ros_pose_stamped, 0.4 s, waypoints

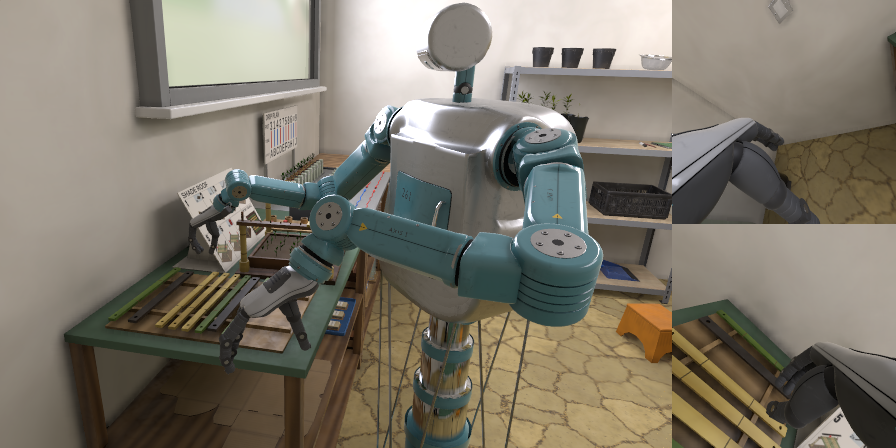R 497 -501 948, -1 0 -100, 81 -58 0, 21, tips 15 28 124, 21 65 125, 4 65 126. L 515 211 1052, 0 0 -100, -100 0 0, 96, tips 15 12 123, 21 -106 124, 4 -106 125. Base. Camera 677 797 1456, -39 -86 -32, -91 41 3
right_pose: {position: {x: 0.4975, y: -0.5006, z: 0.9484}, orientation: {x: -0.890, y: -0.457, z: 0.003, w: 0.001}}
right_gripper: {position: 0.0214}
right_thumb: {thumb_x: 0.0149, thumb_y: 0.0284, thumb_z: 0.1241}
right_index: {index_x: 0.0212, index_y: 0.0648, index_z: 0.1252}
right_middle: {middle_x: 0.0036, middle_y: 0.0648, middle_z: 0.1256}
left_pose: {position: {x: 0.5146, y: 0.2111, z: 1.0521}, orientation: {x: -0.707, y: 0.707, z: 0.000, w: 0.000}}
left_gripper: {position: 0.0960}
left_thumb: {thumb_x: 0.0152, thumb_y: 0.0120, thumb_z: 0.1231}
left_index: {index_x: 0.0212, index_y: -0.1057, index_z: 0.1242}
left_middle: {middle_x: 0.0041, middle_y: -0.1062, middle_z: 0.1253}
base: {forward: 0.0000, left: 0.0000, turn_left: 0.000}

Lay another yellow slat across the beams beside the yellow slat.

right_pose: {position: {x: 0.5507, y: -0.4633, z: 0.8617}, orientation: {x: -0.888, y: -0.459, z: -0.001, w: 0.000}}
right_gripper: {position: 0.0216}
right_thumb: {thumb_x: 0.0146, thumb_y: 0.0282, thumb_z: 0.1242}
right_index: {index_x: 0.0212, index_y: 0.0646, index_z: 0.1251}
right_middle: {middle_x: 0.0035, middle_y: 0.0647, middle_z: 0.1256}
left_pose: {position: {x: 0.5148, y: 0.2113, z: 1.0519}, orientation: {x: -0.707, y: 0.707, z: 0.000, w: 0.000}}
base: {forward: 0.0000, left: -0.0001, turn_left: 0.000}
